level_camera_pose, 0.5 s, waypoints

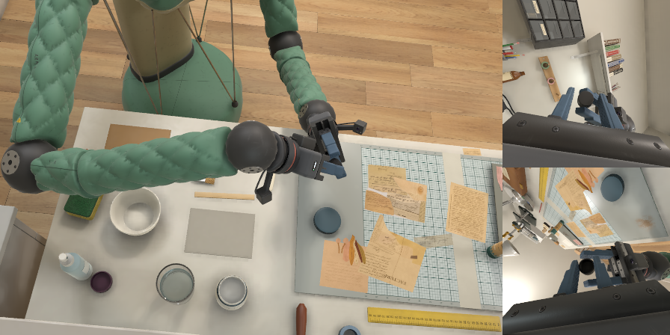R 214 774 354, 80 59 10, -54 64 55, 27. L 229 777 369, 2 -55 -83, -41 -77 50, 44. Camera 1020, 7 91 41, 100 -7 0
R554693339580559510446564555027 L557694342502445417459423550044

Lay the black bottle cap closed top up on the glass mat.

R553693338580559510446564555044 L557694342502445417459423550024
